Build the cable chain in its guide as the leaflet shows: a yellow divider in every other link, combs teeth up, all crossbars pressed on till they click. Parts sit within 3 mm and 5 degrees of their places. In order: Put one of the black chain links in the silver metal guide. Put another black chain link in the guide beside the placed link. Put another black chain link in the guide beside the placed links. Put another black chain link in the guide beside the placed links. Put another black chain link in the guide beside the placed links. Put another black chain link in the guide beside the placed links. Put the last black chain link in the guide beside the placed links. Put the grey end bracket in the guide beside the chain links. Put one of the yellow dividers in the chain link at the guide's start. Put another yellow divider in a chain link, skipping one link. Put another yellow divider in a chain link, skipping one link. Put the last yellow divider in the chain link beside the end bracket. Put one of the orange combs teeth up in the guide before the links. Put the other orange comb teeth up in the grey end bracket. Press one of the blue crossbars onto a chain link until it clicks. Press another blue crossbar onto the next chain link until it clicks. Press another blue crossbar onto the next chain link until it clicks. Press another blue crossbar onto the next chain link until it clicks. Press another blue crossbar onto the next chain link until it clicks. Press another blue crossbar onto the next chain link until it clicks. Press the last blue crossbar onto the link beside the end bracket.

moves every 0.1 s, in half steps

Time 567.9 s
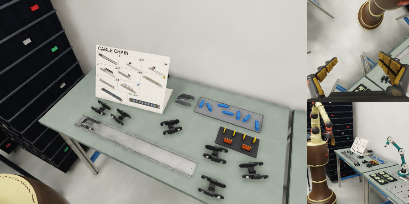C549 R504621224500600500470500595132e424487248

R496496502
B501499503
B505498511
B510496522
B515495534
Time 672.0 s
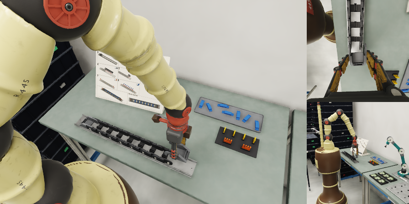C549 R509681342501600500542500591057e467520311

R496528485500508500500
R498518496
R498506499
hold
hold
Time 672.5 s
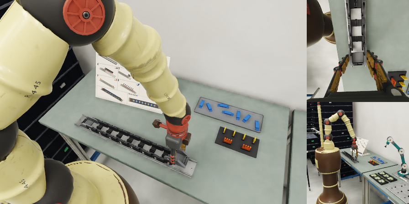C549 R509686340501600500545500589057e470523312

hold
hold
hold
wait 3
R498498499
R498500499500500497500
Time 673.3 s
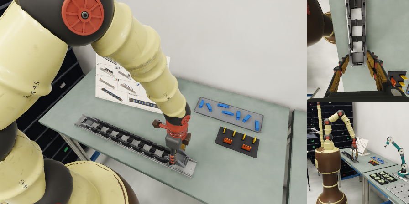C549 R509686340501600500545500589057e470523312

R500504497498500496500
R498508496498500496500
R498508499
R498508499
R498508499
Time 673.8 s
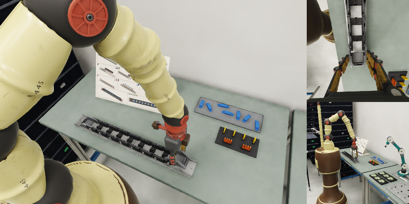C549 R509688340503600499545500589057e471524314

R497510498
R497510498
R498508499
R498508499
R498508499
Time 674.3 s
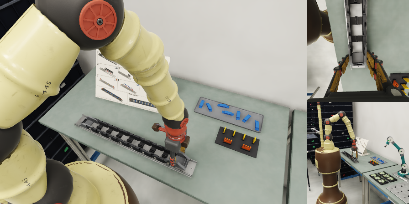C549 R509692340503600499545500589057e473527315

R498508499
R498508499
R498508499
R498508499
R498508499
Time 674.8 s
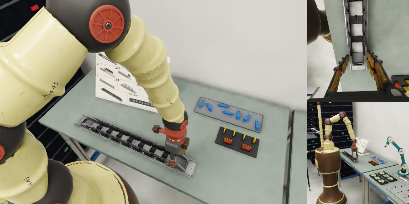C549 R509695340503600499545500589057e474529316

R498510499
R498510499
R498508499
R498496499
hold
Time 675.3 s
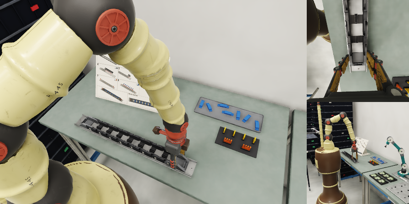C549 R509697340503600499545500589057e476530317

hold
R497498498
hold
hold
R498498499500500500517
hold
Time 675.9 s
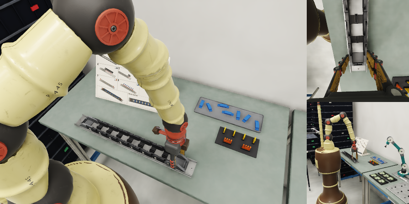C549 R509697340503600499545499589057e475530317

hold
hold
hold
hold
hold
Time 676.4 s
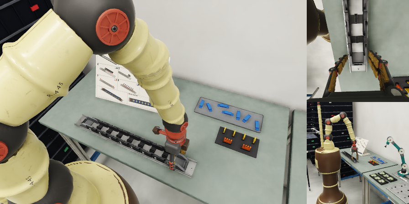C549 R509697340503600499545500589074e476530317

hold
R500470500
R508446503500498500460
R539438521500488500460
R567452540499474502460
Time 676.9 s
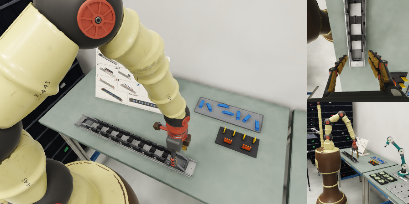C549 R512689341503600499542499591074e472525315

R585468550499456502500
R583478549499440502460
R580482544499434502460
R576482541500432500500
R573486542502432501500
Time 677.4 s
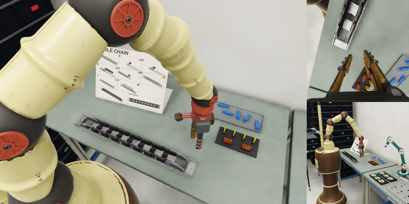C549 R533683355501600499491501600036e481529319

R574486545502432501500
R576488546500432500500
R574490545500432500500
R572494543503432500500
R572496543503434500500
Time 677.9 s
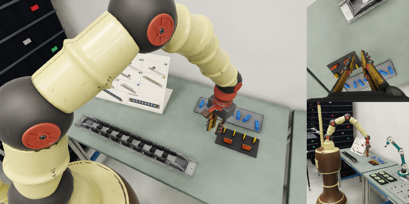C549 R553681367499600500435500576022e492537325

R572502541501440498500
R569508541501450498500
R550520530501466498500
R529530519501482498500
R510526507
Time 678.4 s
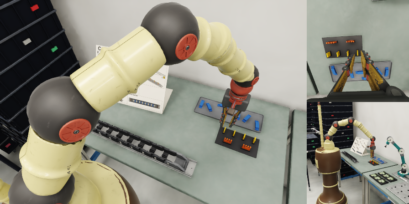C549 R568686376499600500411499546022e501548331

R502516501
R498504499501500498500
hold
hold
hold
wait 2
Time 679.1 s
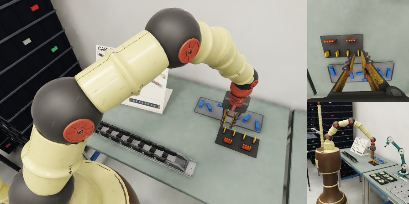C549 R569689377499600501411499545022e502550331

R496496499
hold
R496496499
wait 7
R496514499
R494532498500498500500
R495534496
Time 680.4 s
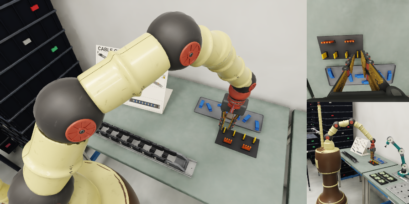C549 R568693376499600500411499545022e503552332

R498520499
R498508499
R496506499
hold
hold
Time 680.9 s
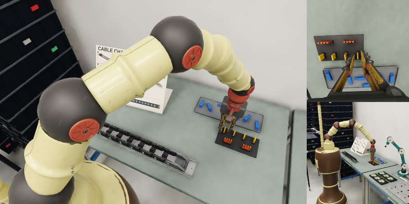C549 R568696376499600501411499545022e504555333

hold
R497496498500500500478
hold
hold
hold
hold
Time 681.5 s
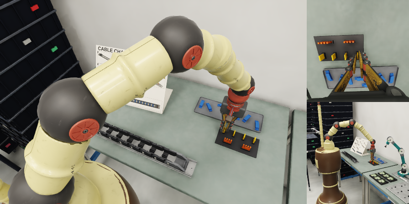C549 R568696376499600501411499545005e504554333

hold
hold
hold
hold
hold
R496468499
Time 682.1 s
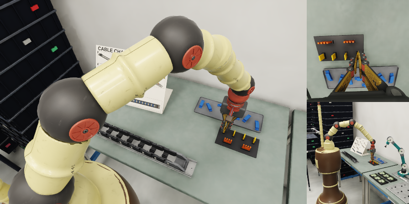C549 R568696376499600501411499545003e504555333

R488440499
R456428502501502498500
R414442506500508500500
R383460510500516500500
R366474513499524502500
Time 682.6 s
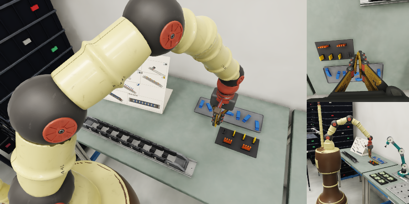C549 R553683377501600501413500550003e492540330

R359488513498534503500
R359492513500544503500
R359496513500548503500
R359496513500550503500
R359498513500550503500
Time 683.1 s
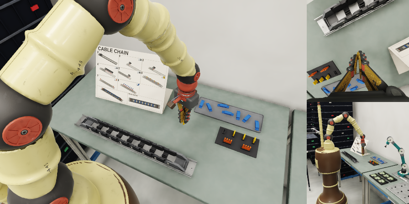C549 R517681380501600501438500578003e473529331

R357500511500550503500
R357498511500548503500
R359498513500548503500
R359498513500550503500
R360498511500550503500
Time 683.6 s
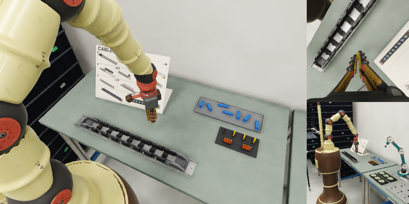C549 R480681383501600500477500597003e454523332

R360498511500550503500
R360498511502550504500
R360500511502550504500
R362500512502548504500
R360504514500544503500
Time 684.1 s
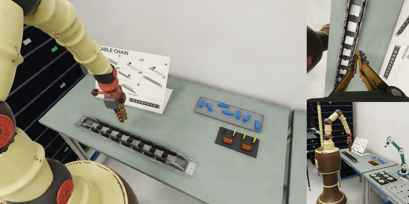C549 R444682386502600500521500598003e435521333

R363508513500540503500
R376516510500530503500
R395522507501520506500
R428532504501512506500
R460536503
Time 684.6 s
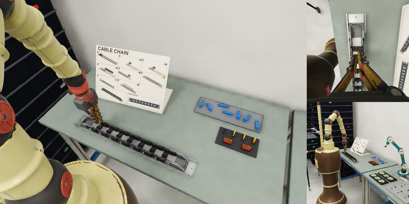C549 R414687388501600500544500590003e421525338

R484530501
R496520499
hold
R501500498
hold
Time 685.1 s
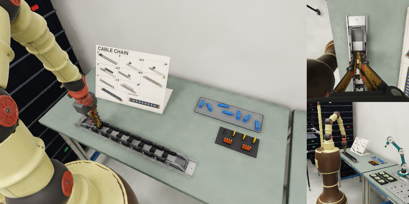C549 R412692388500600500544500590003e420528342

hold
hold
hold
R504498498
hold
hold
